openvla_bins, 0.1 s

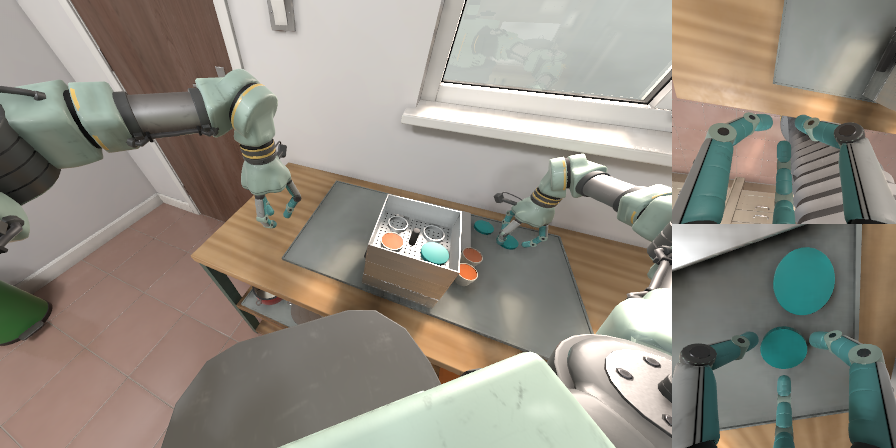R 551 41 707, 0 69 73, 92 -28 26, 66, tips 0 -41 146, 36 21 146, -36 21 146. L -138 -21 520, 0 69 72, 95 -22 21, 31, tips 0 23 146, 21 -12 147, -20 -12 146. Base. Camera 1297, 0 -69 -73

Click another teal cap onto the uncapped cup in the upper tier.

128 129 129 128 128 128 103 128 128 128 128 128 128 128 128 128 128 128 128 128 128 128 55 128 128 128 128 128 128 128 128 128 128 128 128
